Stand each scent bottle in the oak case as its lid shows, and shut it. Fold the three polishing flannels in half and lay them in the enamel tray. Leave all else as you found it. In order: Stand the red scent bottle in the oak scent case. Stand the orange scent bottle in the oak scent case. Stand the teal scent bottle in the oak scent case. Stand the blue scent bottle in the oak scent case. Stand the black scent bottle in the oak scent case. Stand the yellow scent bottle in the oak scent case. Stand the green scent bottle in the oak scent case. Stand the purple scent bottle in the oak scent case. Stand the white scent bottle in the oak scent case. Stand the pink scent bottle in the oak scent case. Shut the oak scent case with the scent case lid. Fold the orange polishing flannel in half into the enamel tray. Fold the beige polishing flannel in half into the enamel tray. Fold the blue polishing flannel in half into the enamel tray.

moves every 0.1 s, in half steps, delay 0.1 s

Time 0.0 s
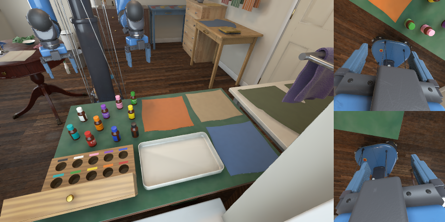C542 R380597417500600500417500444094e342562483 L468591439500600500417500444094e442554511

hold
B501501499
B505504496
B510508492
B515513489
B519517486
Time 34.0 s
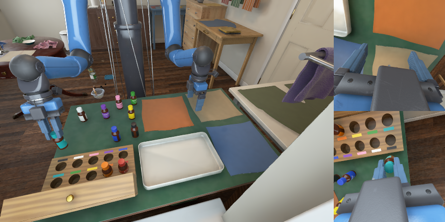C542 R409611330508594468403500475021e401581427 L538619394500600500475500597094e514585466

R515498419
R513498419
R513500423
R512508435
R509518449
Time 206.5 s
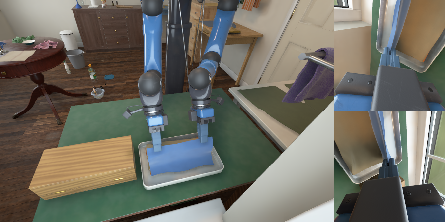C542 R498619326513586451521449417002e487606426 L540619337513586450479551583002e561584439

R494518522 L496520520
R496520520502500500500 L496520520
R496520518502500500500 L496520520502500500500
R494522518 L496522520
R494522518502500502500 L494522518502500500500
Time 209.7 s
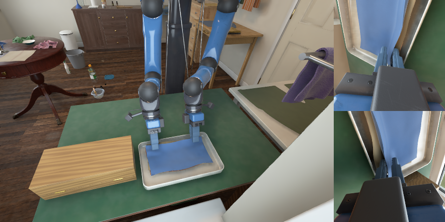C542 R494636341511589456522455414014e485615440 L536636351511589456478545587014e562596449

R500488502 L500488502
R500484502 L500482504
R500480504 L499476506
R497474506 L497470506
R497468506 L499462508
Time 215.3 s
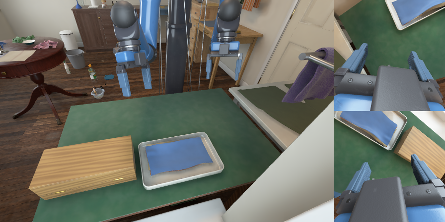C542 R480580360516591462441478422094e479578443 L559578383503591459408518534094e575575467

R494526544506524482500 L546530550495468514500
R492524543506522482500 L544528550495470514500
R492522539506520482500 L540526544497472512500
R495518532505516486500 L533522537497476510500
R496516524503512490500 L526518528497482508500
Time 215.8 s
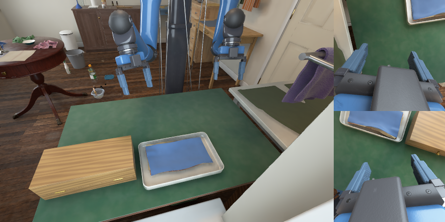C542 R478587372524589462423493436094e478583456 L571586397503589455400506505094e583583484

R498512520503510492500 L520514522497486506500
R499508514503508494500 L515508515498490504500
R497504508500506496500 L509506509498494504500
R498502504500502498500
R500500502
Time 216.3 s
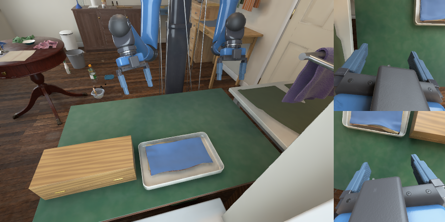C542 R477590377527588462418500443094e479585462 L576590402504588453400500493094e585585493

hold
hold
hold
hold
hold
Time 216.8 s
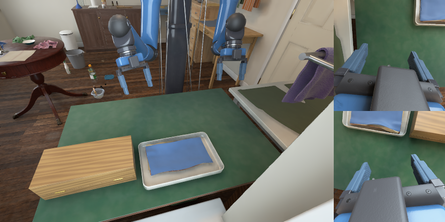C542 R477590377527588462418500443094e479585462 L576590402503588453400500492094e585585493

hold
hold
hold
hold
hold
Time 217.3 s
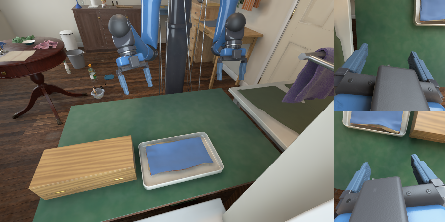C542 R477590377527588462418500443094e479585462 L576590402503588453400500492094e585585493

done
